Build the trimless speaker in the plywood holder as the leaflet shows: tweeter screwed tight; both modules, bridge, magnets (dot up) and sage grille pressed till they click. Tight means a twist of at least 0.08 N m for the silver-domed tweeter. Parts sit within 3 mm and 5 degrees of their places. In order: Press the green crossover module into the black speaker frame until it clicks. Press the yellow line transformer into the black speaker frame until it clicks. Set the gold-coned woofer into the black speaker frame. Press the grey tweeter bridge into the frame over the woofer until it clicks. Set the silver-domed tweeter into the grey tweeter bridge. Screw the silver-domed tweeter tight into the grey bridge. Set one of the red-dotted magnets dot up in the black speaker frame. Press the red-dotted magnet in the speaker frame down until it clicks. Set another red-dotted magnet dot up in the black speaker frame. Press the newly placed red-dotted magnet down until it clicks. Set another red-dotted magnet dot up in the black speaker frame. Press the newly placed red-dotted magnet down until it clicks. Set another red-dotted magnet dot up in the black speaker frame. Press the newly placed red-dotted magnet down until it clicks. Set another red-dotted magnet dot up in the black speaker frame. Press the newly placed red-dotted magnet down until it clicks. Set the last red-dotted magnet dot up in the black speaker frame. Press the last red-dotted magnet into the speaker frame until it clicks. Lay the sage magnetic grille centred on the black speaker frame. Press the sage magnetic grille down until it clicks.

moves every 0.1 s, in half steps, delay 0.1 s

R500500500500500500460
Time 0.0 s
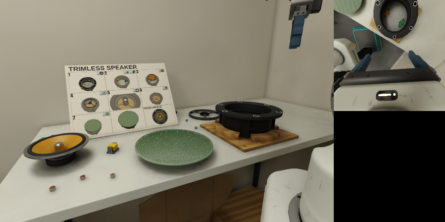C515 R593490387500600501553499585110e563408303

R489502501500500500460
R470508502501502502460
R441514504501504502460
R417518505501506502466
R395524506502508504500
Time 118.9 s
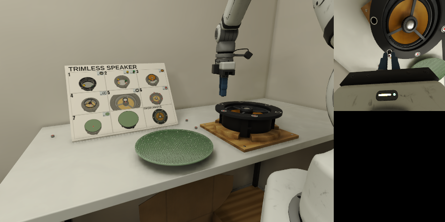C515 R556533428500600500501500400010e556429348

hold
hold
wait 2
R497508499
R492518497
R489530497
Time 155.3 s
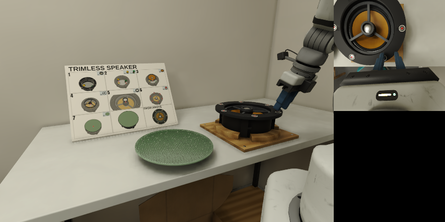C515 R597540399483593534590500544028e578417325

R500492500487500493500
R501488497478500489500
R503490496469500485500
R503496494463500481500
R506498494466500482500
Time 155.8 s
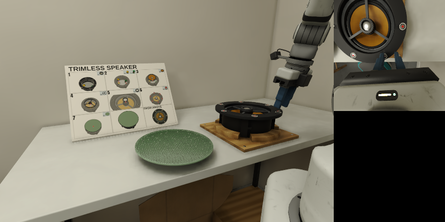C515 R598538398491598517590500544028e575417326

R504498495475500486500
R503498496485500492500
R501500497491500496500
hold
hold
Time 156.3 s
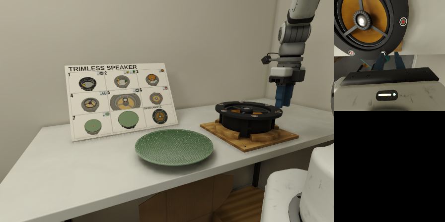C515 R598538397500600500590500544028e573419331

hold
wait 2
R502506499
R502514499
R502516499
R500514500
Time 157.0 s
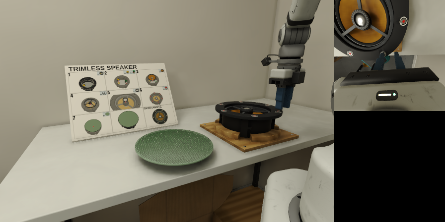C515 R599539397500600500590500544028e574420332

R500510500
R500510500
R500514500
R500516500
hold
hold
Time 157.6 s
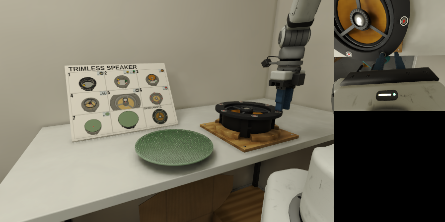C515 R599540397500600500590500544028e574420333

hold
R499488498
R494470497498500501500
R470458482498502510500
R441462461496506522500
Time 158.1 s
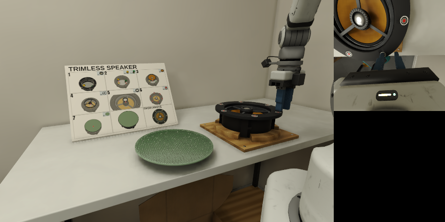C515 R598539397500600500590500544028e574420332

R414474444495510534500
R394486436497514542500
R384496435498516548500
R380502436498518551500
R379510442496520552500
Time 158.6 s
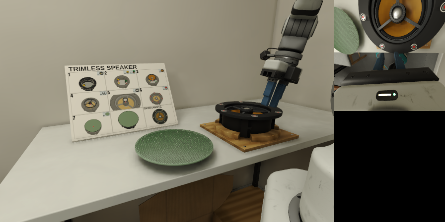C515 R576534383471596499589528535028e570414321

R377518447492524554500
R380532453489530556500
R388542460486536555500
R403554470483540550500
R420564481482542543500
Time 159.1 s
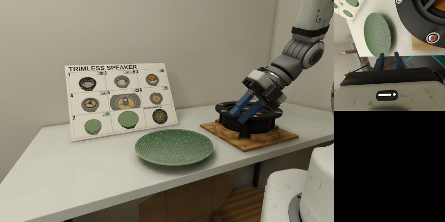C515 R546540370431573505573568512028e571416326

R450566490486534530500
R475560495491522516500
R489540497
R496524497
R500510500
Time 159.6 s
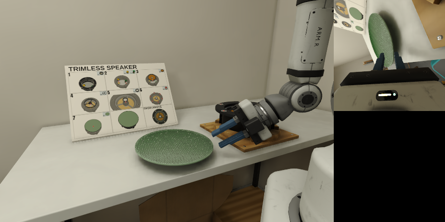C515 R534554368419556516555583489028e577430346

hold
hold
hold
hold
R493504504
R488510507
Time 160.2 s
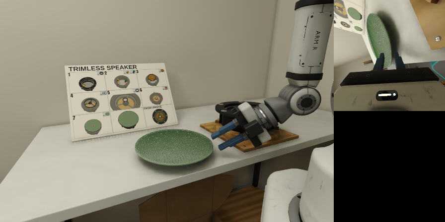C515 R534556368419556516555583489028e578431347

R477516508
R472520508
R474518507
R482512505501502502500
R490498503502500504500
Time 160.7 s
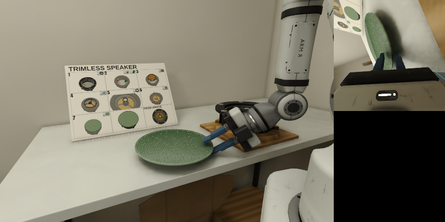C515 R528560370419556516555583489028e574434352

R494484501501500506500
R494474501503500514500
R494472501504502525500
R495474503507500530500
R495476503506500528500
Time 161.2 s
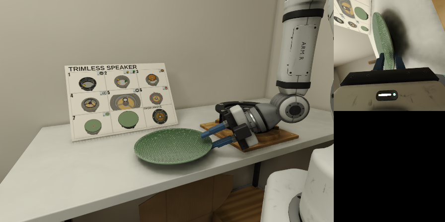C515 R527555370413545518544589490028e575436353

R496480500505500522500
R497486499502500517500
R498494501503500510500
hold
hold
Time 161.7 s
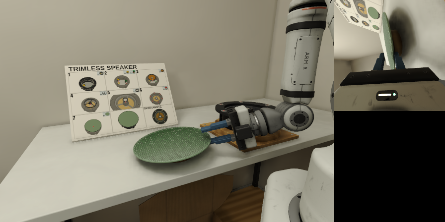C515 R526552370407530519530595494028e580441357

hold
R500498500498500501471
hold
R500500500500500500500
hold
hold
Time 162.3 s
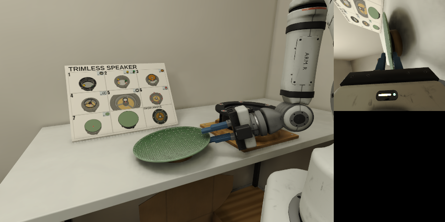C515 R526552370407530519530595494016e580441357

hold
hold
hold
hold
hold
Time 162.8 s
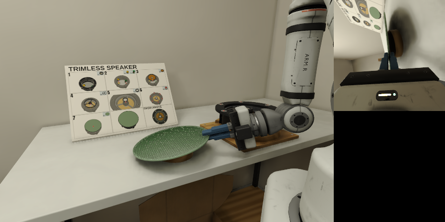C515 R526551370406528519528596494005e580442357

R500496500500500500500
R500488500501500506500
R496476502502500512500
R492466502505500518500
R486454503507500526500
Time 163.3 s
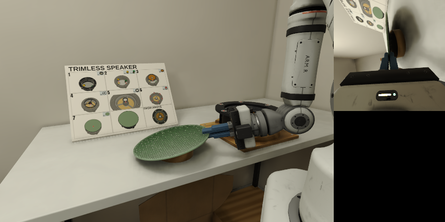C515 R525549370405523519523597495004e581443358

R487446505505502531500
R518446513505508527500
R555450518506516520500
R586458522504520512500
R596466524501522506500
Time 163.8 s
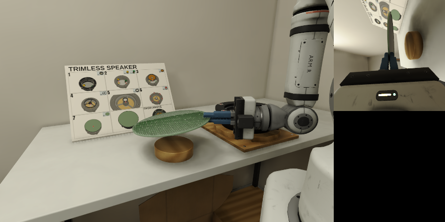C515 R528536373403502525502600499004e584443356

R601470524501522502500
R602472523500522500500
R602472523500522500500
R601474524501524502500
R602476525501526502500
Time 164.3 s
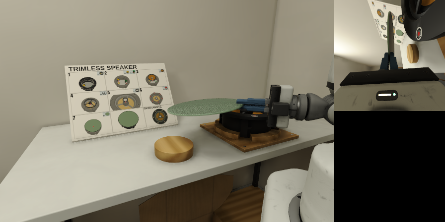C515 R554529379410501543501600499004e599437342

R603478525501526502500
R598482523501528502500
R590488520501528502500
R577496518500528500500
R567500516500528500500
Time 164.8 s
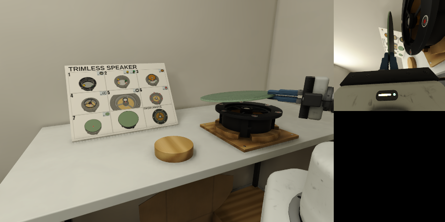C515 R579524385423500563500600499004e607434331

R552502513501524502500
R540504508501518502500
R528502506502514499500
R518500504502510499500
hold
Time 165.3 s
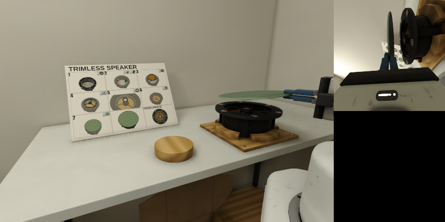C515 R593524388436501577500600499004e611435327

R503500501501500502500
hold
hold
hold
R499516498
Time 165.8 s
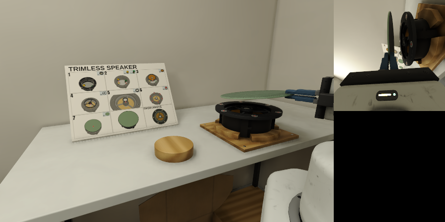C515 R594524388438501578500600500004e612435327

R499534498
R501552497
R499556498
R499554498
R500544500
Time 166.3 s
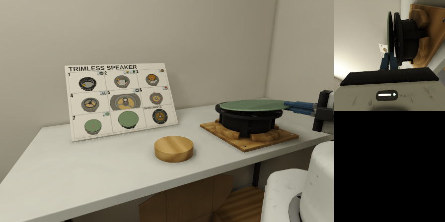C515 R594535387438500578500600500004e617443331

R500532500
R500520500
R500510500
hold
hold
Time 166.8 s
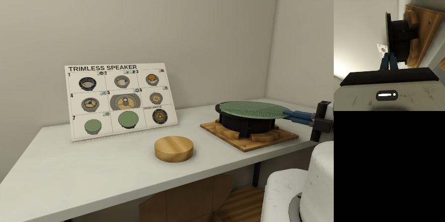C515 R594541387438499578500600501004e622450335

hold
R500502500497500499510
R500502500497500499508
hold
hold
R505498493
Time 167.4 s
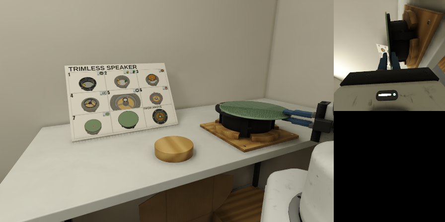C515 R594542387438500578500600500012e622450335

R514498479
R523498470
R524500469
R518494479
R505486493
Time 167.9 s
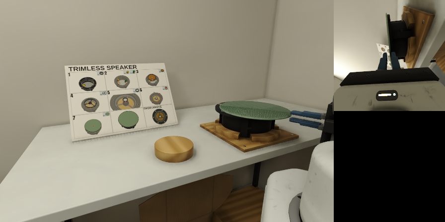C515 R598541382438500578500600500012e625450330

R495484507
R486492516
R483498523
R481500524
R481500524
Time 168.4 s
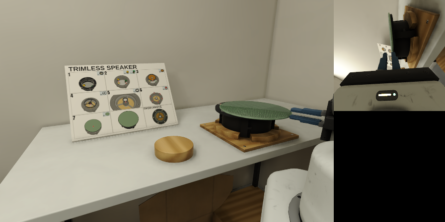C515 R597539384438500578500600500012e622447330

R483500520
R488500515
R490500512
R493500508
hold
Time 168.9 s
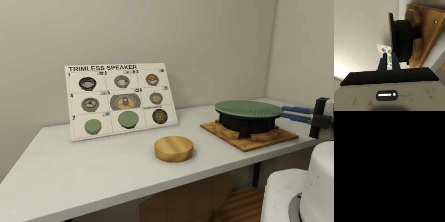C515 R593539388438500578500600500012e619447335

hold
R503488496494500497488
R506478494485500490500
R497464504474500480500
R482462521464500470500
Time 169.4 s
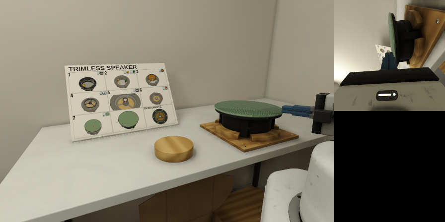C515 R593536388438508578505600493000e617443332

R457474552456500464500
R440492575453500462500
R434504589451500463500
R436508584454500465500
R450516567464500471500
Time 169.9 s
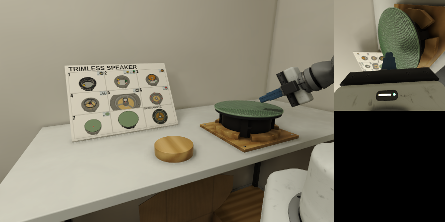C515 R580532404448555565534583456000e587421327

R464524548475500479500
R484526525487500489500
R495522507
R500518500
R500516500
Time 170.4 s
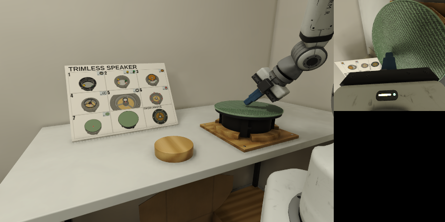C515 R574538413456571555544571445000e577420332

R499512498
R499508498
R499508498
hold
hold
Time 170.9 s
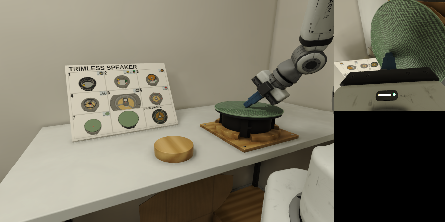C515 R574540413456570556544571445000e578422333

R500488500497500499540
R501466497497500499540
R507434492500500500540
R515418481500500500540
R521418475500500500540
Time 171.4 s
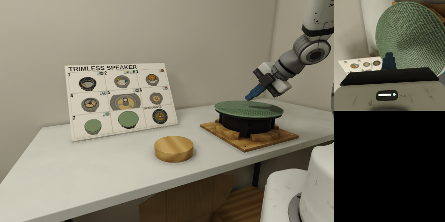C515 R575531412456571555544571445000e576418328

R524428472500500500540
R517448477500500500540
R512468485500500500540
R505486493500500500540
R502496499500500500532
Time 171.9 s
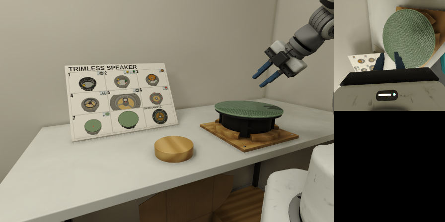C515 R579517406456571555544571444032e572412315

R500500500
hold
hold
hold
hold
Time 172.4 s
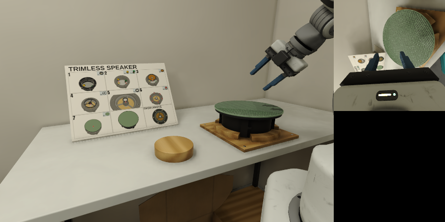C515 R579517406456571555544571444060e572412314

hold
hold
hold
hold
hold
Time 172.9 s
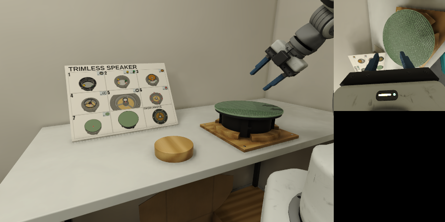C515 R579517406456571555544571444060e572412314

done
